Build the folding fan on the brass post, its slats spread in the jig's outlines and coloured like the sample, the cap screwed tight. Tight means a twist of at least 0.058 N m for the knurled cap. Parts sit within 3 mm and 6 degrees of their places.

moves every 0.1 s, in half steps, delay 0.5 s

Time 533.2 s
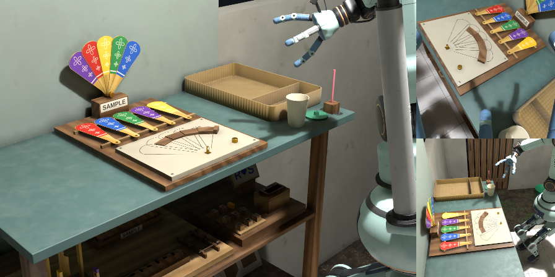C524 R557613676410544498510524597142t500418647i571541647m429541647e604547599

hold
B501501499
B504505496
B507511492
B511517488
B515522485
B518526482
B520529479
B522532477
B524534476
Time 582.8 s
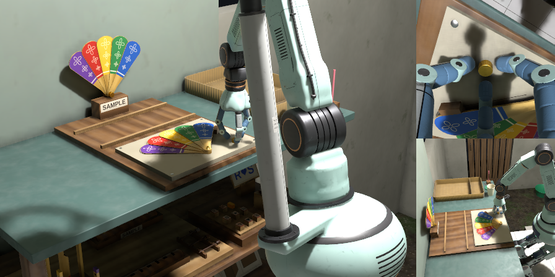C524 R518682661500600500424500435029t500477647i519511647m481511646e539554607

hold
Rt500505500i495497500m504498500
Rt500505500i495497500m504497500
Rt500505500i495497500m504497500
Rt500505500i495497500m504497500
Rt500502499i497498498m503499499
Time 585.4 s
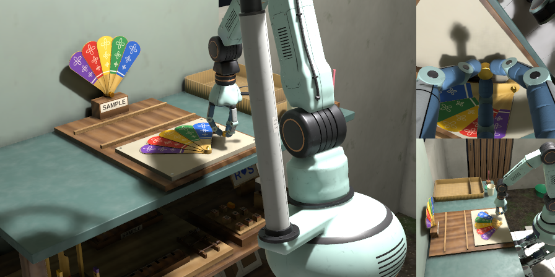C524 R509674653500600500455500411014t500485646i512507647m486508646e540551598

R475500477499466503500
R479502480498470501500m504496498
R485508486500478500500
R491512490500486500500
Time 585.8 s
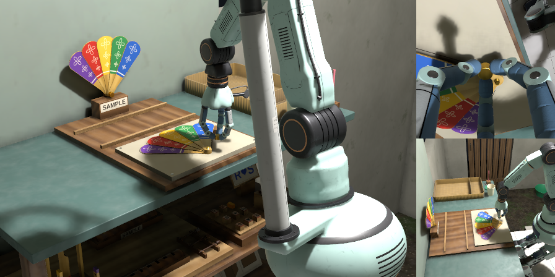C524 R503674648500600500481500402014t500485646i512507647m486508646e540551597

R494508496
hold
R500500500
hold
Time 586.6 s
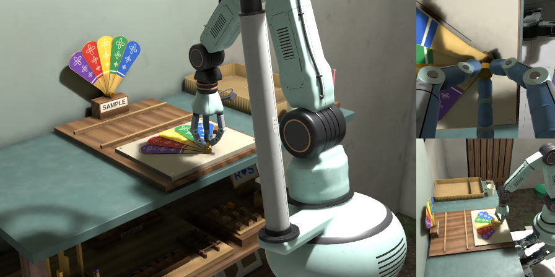C524 R497676643500600500508500400014t500485646i512507647m486507646e538551598

Ri494498497m506498498
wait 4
R500502500
R500506500
R500510500
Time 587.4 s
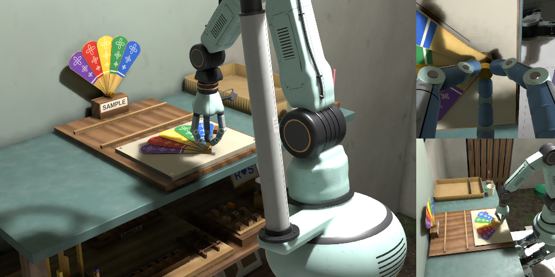C524 R497676643500600500508500400014t500485646i512507647m486508646e538551597

R500510500
R500508500
hold
hold
Rm505496497
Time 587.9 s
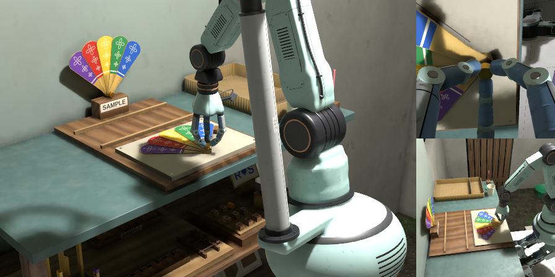C524 R497677643500600500508500400014t500485646i512507647m486508647e538551598

hold
hold
R500500500500546500500t500505498i493496497m507496497
R500500500500592500500
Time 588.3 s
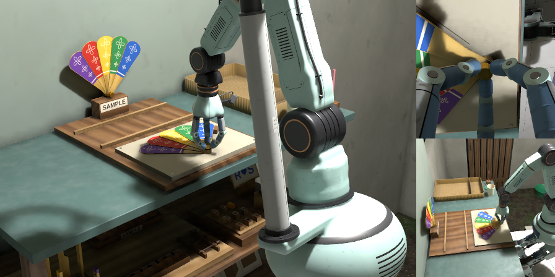C524 R497678643500600500508500400014t500485646i512507646m486508647e537552599

R499502498500608500500t500506497m508496496
R499502498500610500500
R500500500500610500500
R500500500500610500500
R500502500500612500500
R497502499500610500500
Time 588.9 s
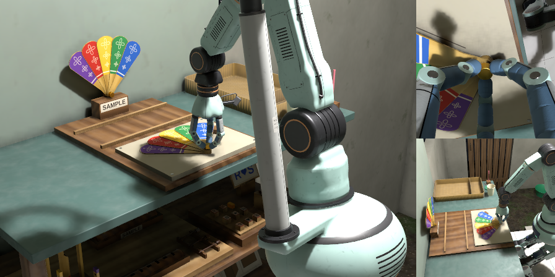C524 R497678643500600500465500406013t500486646i512507647m486508646e537552599

R498500501500610500500
R498500501500610500500
R500500500500610500500t500505498i492496496m506494497
R500500500500612500500
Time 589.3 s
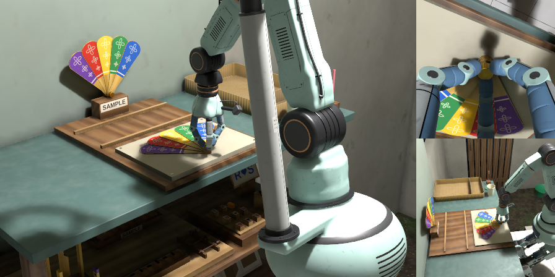C524 R497678642500600500412500453013t500486646i512507647m487508646e537552599

R498502501500612500500
R498502501502610499500
R501500502502610499500
R501500502501610502500
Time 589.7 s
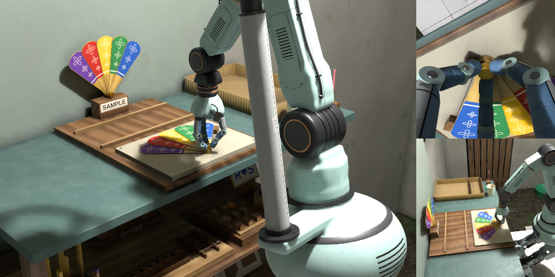C524 R497678642500600500409500542013t500486646i512507647m487508646e537552599

R501502502501610502500
R500502500500610500500
R500500500500610500500
R500500500500612500500i492497496m507496496
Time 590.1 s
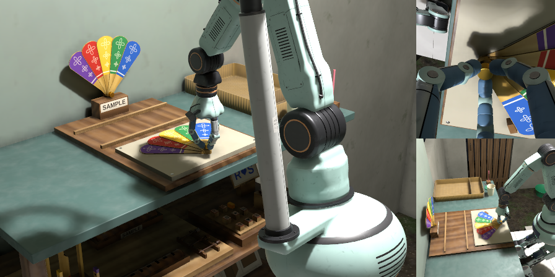C524 R497678643501600500470500595013t500486646i512507647m486507646e537552599

R502502499500610500500
R502502499502610499500
R502500499502610499500
R500500500501610502500
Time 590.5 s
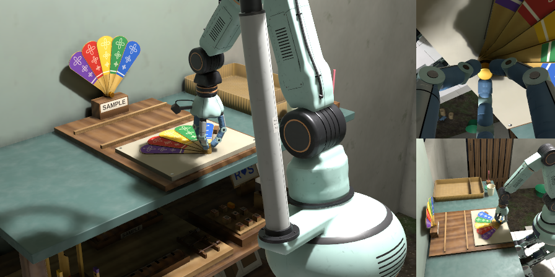C524 R497678643500600500549500587013t500485646i512507647m486507646e537552599

R500502500501610502500
R502500499500604500500
R502500499500564500500
R500500500500524500500
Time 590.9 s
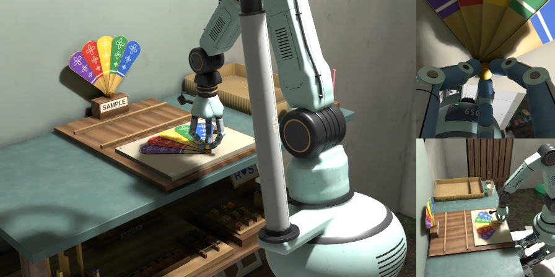C524 R497678643500600500597500522013t500485646i512507646m487508646e537552599

hold
hold
R500502500500496500500t500504498i494498497m505497497
R500502500500488500500t500501499i498499499m502499499
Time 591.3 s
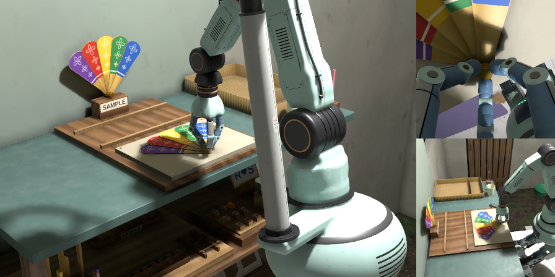C524 R497678643500600500586500449013t500485646i512507646m486508646e537552599

R500500500500450500500t500499500i501500500m499501500
R500500500500412500500t500497500i503501500m497502500
R500500500499394498500t500496500i504502500m497502500
R500500500499390498500
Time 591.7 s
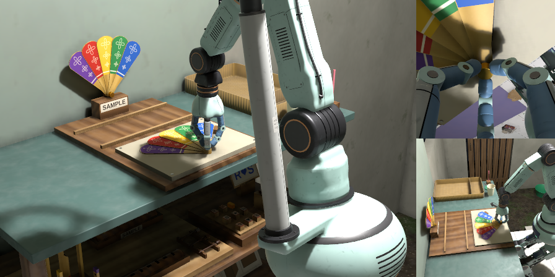C524 R497678643500600500584500446013t500485646i512507646m486508646e537552599

R500500500500390500500i503502500m499500500
R500500500500390500500t500499500
R500500500500390500500m500500501
R500500500500392500500
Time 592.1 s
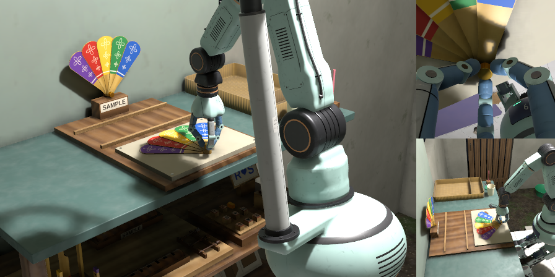C524 R497678643500600500598500478017t500484646i513508647m485509646e537552599

R500500500500392500500
R500500500499390498500
R500500500499388498500
R500500500498390501500
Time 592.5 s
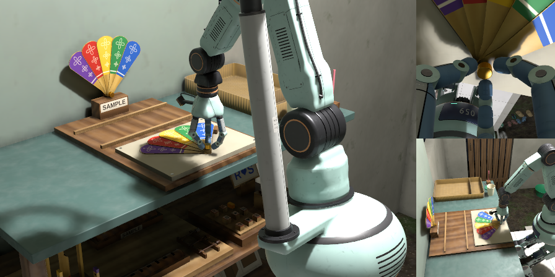C524 R497679643500600500582500557023t500480646i517509646m483509646e537552599

R500500500498392501500
R500500500500390500500
R500500500499390498500
R500500500499392498500
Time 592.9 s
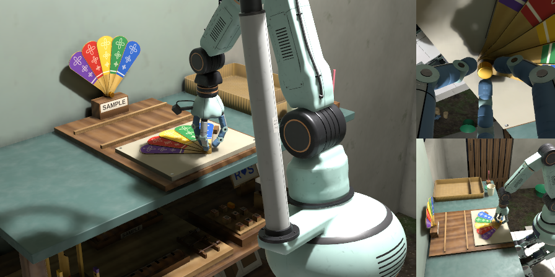C524 R497679643500600501516499599024t500480646i517510646m483510647e537552599

R500500500500390500500
R500500500500390500500
R499500498500392500500
R497500499500390500500
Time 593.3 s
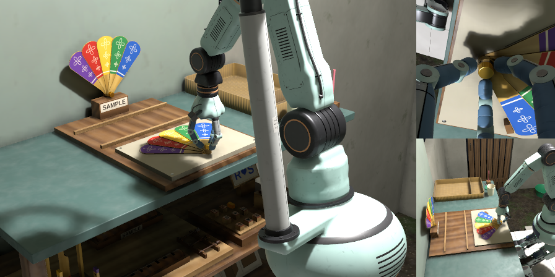C524 R497679643500600500438500578024t500480646i517510646m483510647e537552599

R500500500500392500500
R500500500499390498500
R500500500499390498500
R500500500500390500500
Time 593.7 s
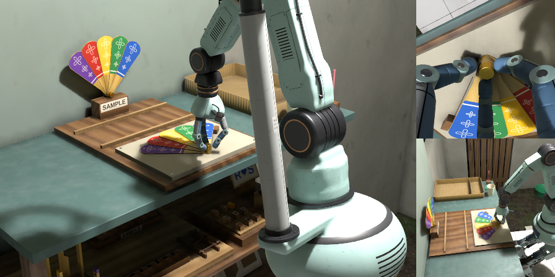C524 R497679643500600500400500498024t500480646i517510646m483510647e537552599

R500500500500390500500
R500500500500390500500
R500500500500390500500
R500500500500400500500
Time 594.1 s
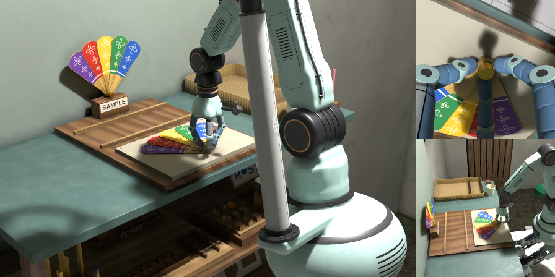C524 R497679643500600500433500426024t500480646i517510646m483510647e537552599

R500500500500436500500
R500500500500476500500
hold
hold
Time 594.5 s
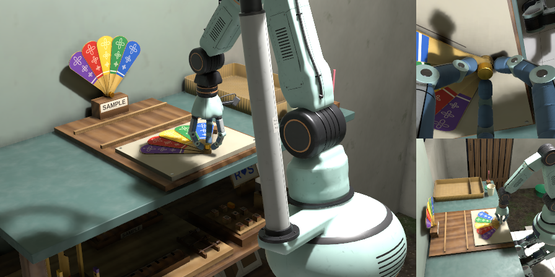C524 R497679643500600500508500400024t500480646i517510646m483510647e537552599

Rt500504500i496498500m505497499
hold
Rt500504500i496498500m505497500
Rt500504500i496498500m504498500
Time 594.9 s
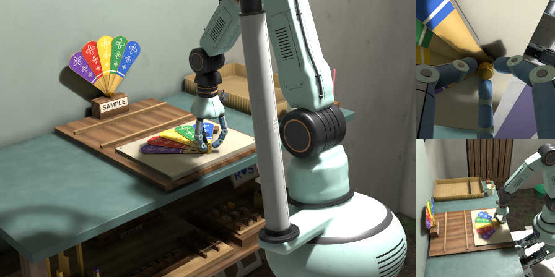C524 R497679643500600500546500411024t500480646i517510646m483510647e537552599

Rt500499500i496498500m500501500
Rt500502499i497498498m503498498
Rt500505497i494496496m508496496
Rt500505498i496497497m507496497
R500500500500508500500i496498498m506497497
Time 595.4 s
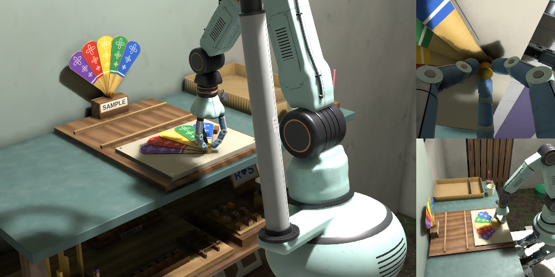C524 R497679643500600500545500411016t500484646i514508647m486508647e537552599

R500500500500546500500
R500500500500586500500
R500500500500606500500i495498497m505496497
R500500500500610500500i494497497m506495497
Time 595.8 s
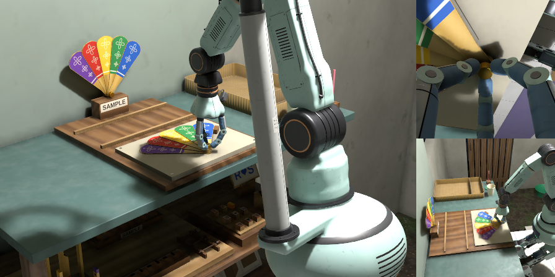C524 R497679643500600500545500411014t500484646i513507646m487507646e537552599

R500500500500608500500t500505498i493497497
R500500500500610500500
R500500500500612500500m507495496
R500500500500610500500
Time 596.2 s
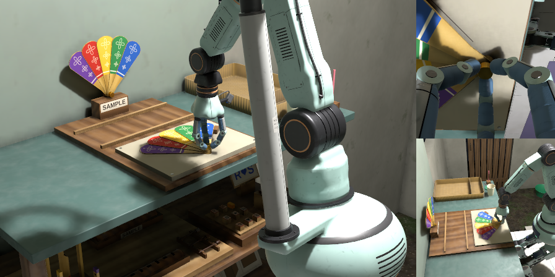C524 R497679643500600500514500401014t500485646i513507646m488507646e537552599

R500500500500608500500
R500500500500610500500
R500500500500610500500
R500500500500610500500
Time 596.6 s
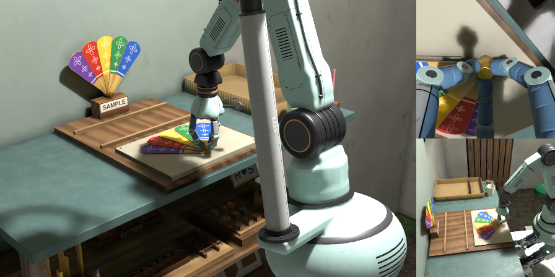C524 R497679643500600500437500422013t500485646i513507646m487507646e537552599

R500500500502610499500
R500500500503612501500
R500500500501612502500
R500500500500608500500
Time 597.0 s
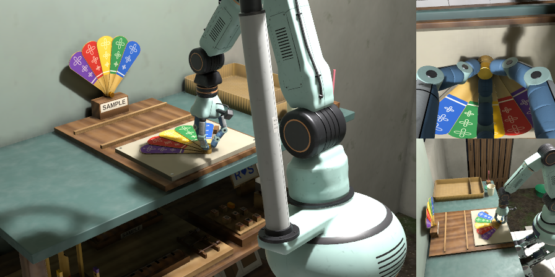C524 R497679643500600500400500503013t500485646i513507646m487507646e537552599

R500500500500610500500
R500500500501610502500
R502500499501610502500
R500500500500610500500
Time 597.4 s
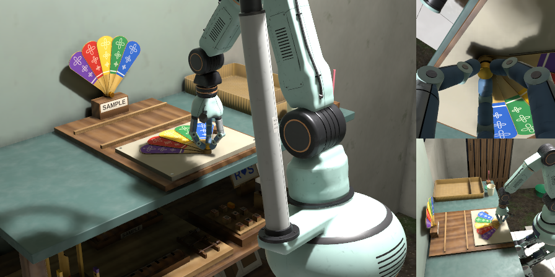C524 R497679643500600501428500569013t500485646i513507646m487507646e537552599

R500500500500610500500
R500500500500610500500
R500500500500610500500
R500500500500610500500
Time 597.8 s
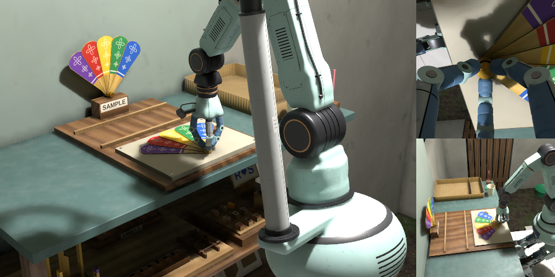C524 R497679643500600500511500599013t500485646i513507646m488507646e537552599

R500500500503610501500
R500500500503610501500
R499500498500610500500
R500500500500604500500
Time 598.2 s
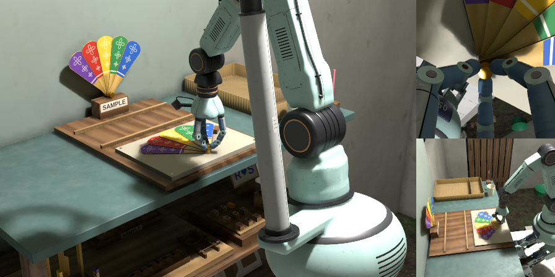C524 R497679643500600500574500568013t500485646i513507646m488507646e537552599

R500500500500564500500
hold
R500500500500504500500i495498497m505495497
Rt500504498i496499498m504496498
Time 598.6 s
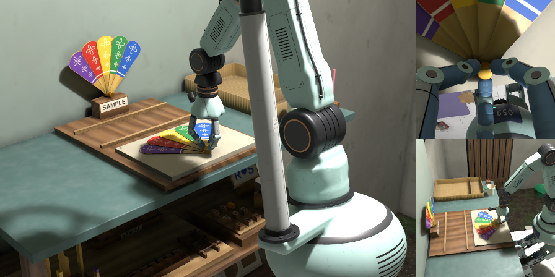C524 R497679643500600500598500482013t500485646i513507646m488507646e537552599

hold
R500500500500498500500t500503499i497499499m503497498
R500500500500496500500t500501500i499499500m501499500
R500500500500486500500t500499500i501500500m499500500
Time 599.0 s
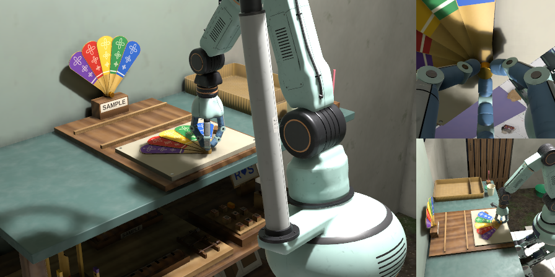C524 R497679643500600500584500446013t500485646i513507646m488507646e537552599

R500500500500450500500t500497500i503501500m498502500
R500500500500412500500t500496500i503502500m497502500
R500500500499394498500
R500500500499392498500i502501500m497501500
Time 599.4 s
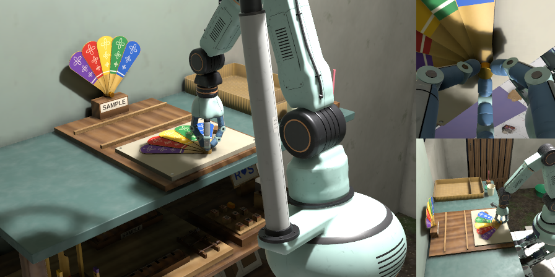C524 R497679643500600500584500446014t500485646i513508646m487507647e537552599

R500500500500390500500m498501500
R500500500500390500500
R500500500500390500500
R500500500498390501500i501501500m500501500
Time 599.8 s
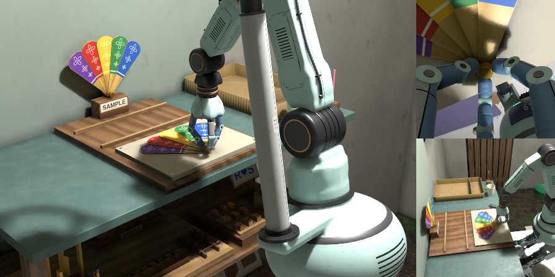C524 R497679643500600500599500489020t500481646i515509646m484508647e537552599

R500500500497390499500
R500500500499392498500
R500500500500390500500
R500500500500388500500
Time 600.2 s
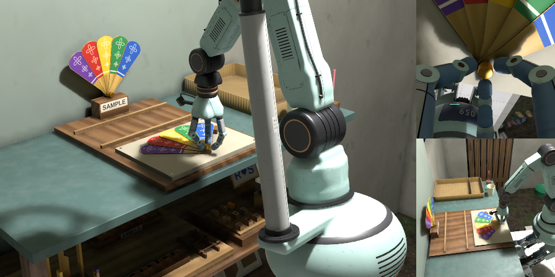C524 R497679643500600501582500557023t500480647i517510646m482509647e537552599

R500500500500390500500
R500500500500392500500
R500500500500392500500
R500500500499392498500
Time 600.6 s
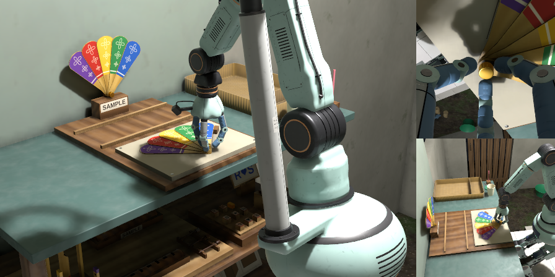C524 R497679643500600500515500599024t500480647i518510646m482510647e537552599

R500500500499388498500
R500500500500390500500
R500500500500390500500
R500498500499390498500
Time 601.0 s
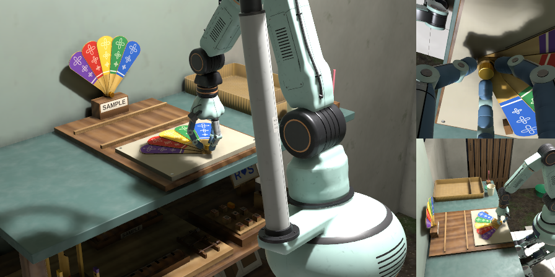C524 R497679643500600500430500572024t500480647i518510646m482510647e537552599

R500500500499392498500
R500500500500390500500
R500500500500390500500
R500500500500390500500
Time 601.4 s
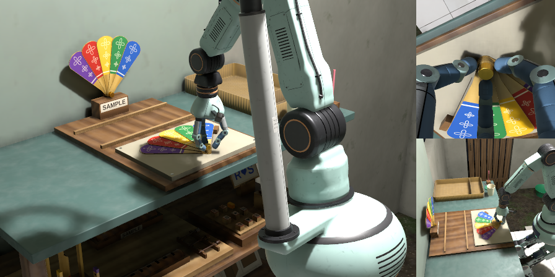C524 R497679643500600500400500508024t500480647i518510646m482510647e537552599

R500500500500390500500
R500500500499390498500
R500498500499390498500
R500500500500396500500
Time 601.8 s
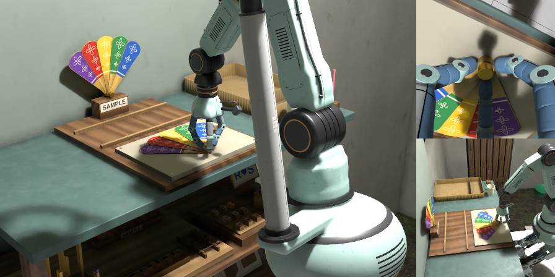C524 R497679643500600500426500432024t500480647i518510646m482510647e537552599

R500500500500436500500
R500500500500478500500
hold
hold
